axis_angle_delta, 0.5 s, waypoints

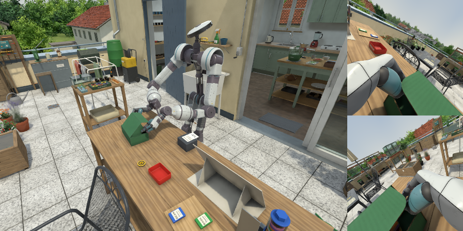R 777 -60 107, 82 26 -51, 31 -95 1, 3, tips 21 42 153, 30 67 155, 6 65 152. L 812 164 112, 72 -47 -52, -55 -83 -1, 0, tips 22 -44 153, 25 -65 155, 9 -56 79. Base. Camera 1426 1260 934, -57 -66 -49, -75 66 -2

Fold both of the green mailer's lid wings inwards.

right position: 0.1 -0.1 -0.1; gripper: 0.0; thumb: 0.1 0.8 -0.2; index: -0.1 -0.9 -0.3; middle: 0.0 0.2 0.1
left position: 0.2 -0.3 0.1; rotation: 0.02 0.04 -1.00 0.5; gripper: 0.0; thumb: 0.0 -1.0 -0.3; index: 0.2 1.0 -0.4; middle: 0.0 0.0 0.0
base: 0.0 0.0 0.0
